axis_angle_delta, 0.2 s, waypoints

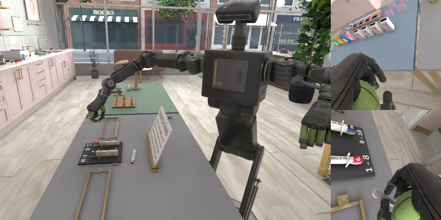R 416 -592 97, 0 -2 -100, 100 5 0, 1, tips 18 34 106, 18 57 108, 6 44 67, -10 41 59, -21 41 54. L 428 370 267, 1 0 -100, -98 19 -1, 8, tips 17 -30 107, 18 -64 108, 7 -43 74, -10 -40 66, -22 -39 60. Base. Camera 1119 382 561, -76 -56 -32, -60 80 2

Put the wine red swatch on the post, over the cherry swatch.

right position: 1.0 5.4 0.0; rotation: 0.11 0.04 0.99 13.6; gripper: 0.0; thumb: 0.0 0.3 -0.1; index: 0.0 -0.3 -0.1; middle: 0.0 0.0 0.0; ring: 0.0 0.0 0.0; little: 0.0 0.0 0.0
left rotation: -0.90 0.43 -0.02 0.1; gripper: 0.8; thumb: 0.0 0.0 0.0; index: 0.0 0.0 0.0; middle: 0.0 0.0 0.0; ring: 0.0 0.0 0.0; little: 0.1 0.0 0.0
base: 0.0 0.0 0.0
